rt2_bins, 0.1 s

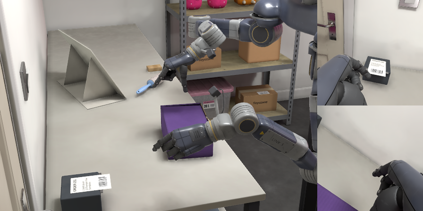R 475 -145 202, 26 -1 -97, 96 -6 26, 71, tips 15 -12 123, 15 105 124, 7 43 74, -10 40 66, -22 39 60. L 579 218 172, 45 -60 -67, -88 -42 -22, 42, tips 15 -7 125, 15 -84 126, 6 -44 74, -10 -41 66, -21 -39 60. Base. Camera 826 1270 792, -19 -89 -41, -97 23 -3

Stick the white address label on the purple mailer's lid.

0 128 128 128 128 128 128 66 128 128 128 128 128 128 128 128 128 128 128 128 128 128 128 132 127 126 141 120 128 177 128 126 128 128 130 128 128 128 128 128 128 128 128 128 128 128 128 128
